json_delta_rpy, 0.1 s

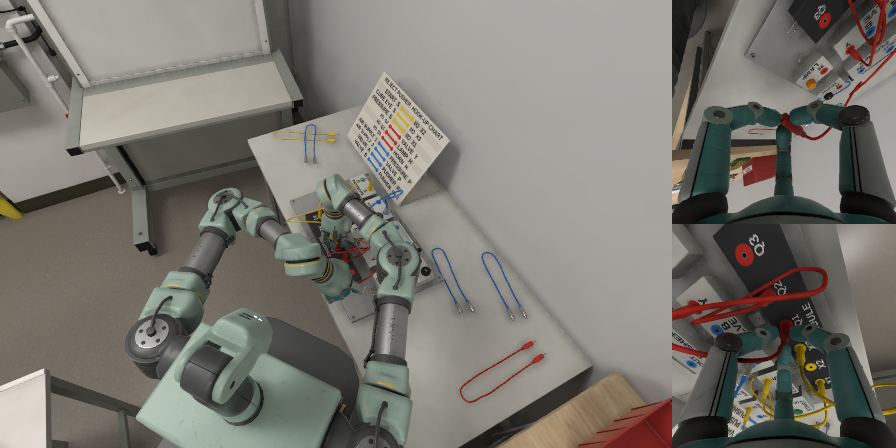R 558 75 72, 0 -8 -100, 15 99 -8, 16, tips 0 -16 147, 14 8 146, -14 8 146. L 388 -41 160, 30 -39 -87, 86 51 7, 11, tips 0 16 132, 11 -6 131, -10 -6 131. Base. Camera 0 -172 1044, 52 24 -82, 42 -91 0

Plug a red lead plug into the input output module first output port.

{"right": {"position": {"x": -0.1, "y": 0.3, "z": -2.5}, "rotation": {"roll": 1.1, "pitch": 0.0, "yaw": 0.0}, "grip": 0.12}, "left": {"grip": 0.00}}
